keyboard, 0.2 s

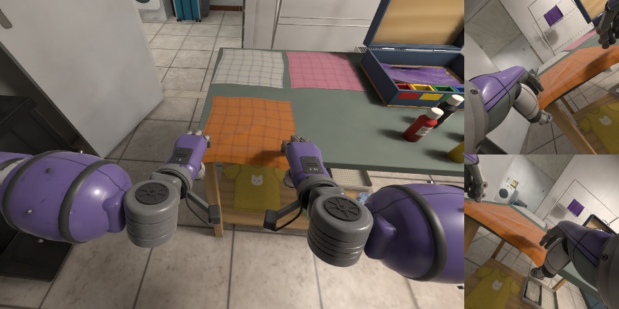R 129 384 269, 2 88 48, 3 -48 88, 57, tips 15 11 124, 21 83 126, 4 83 125, -13 83 122. L -69 384 286, 7 88 48, -12 48 -87, 57, tips 15 -11 125, 21 -83 125, 4 -83 126, -13 -83 122. Base. Head 5 52. Camera 394, 0 79 62, 100 0 0

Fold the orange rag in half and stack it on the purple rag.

R> d1 r1 w5 i6 x1 L> d1 w5 i7 l1
